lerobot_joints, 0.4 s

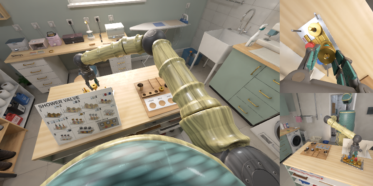R joints 99 4 66 75 -75 -70 -143, 799 176 994, 0 -1 -100, 50 -86 1, 47. Torso joints 771. Base. Head -16 50. Camera 124 -21 1615, 61 -17 -77, -27 -96 0
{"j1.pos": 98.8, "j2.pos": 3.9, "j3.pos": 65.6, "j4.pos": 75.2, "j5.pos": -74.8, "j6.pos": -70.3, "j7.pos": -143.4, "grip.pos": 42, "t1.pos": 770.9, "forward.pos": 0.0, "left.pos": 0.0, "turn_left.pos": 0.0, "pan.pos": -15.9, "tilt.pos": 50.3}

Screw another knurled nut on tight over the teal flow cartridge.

{"j1.pos": 97.9, "j2.pos": 3.5, "j3.pos": 64.6, "j4.pos": 74.7, "j5.pos": -75.2, "j6.pos": -69.1, "j7.pos": -143.4, "grip.pos": 34, "t1.pos": 770.9, "forward.pos": 0.0, "left.pos": 0.0, "turn_left.pos": 0.0, "pan.pos": -15.9, "tilt.pos": 50.2}
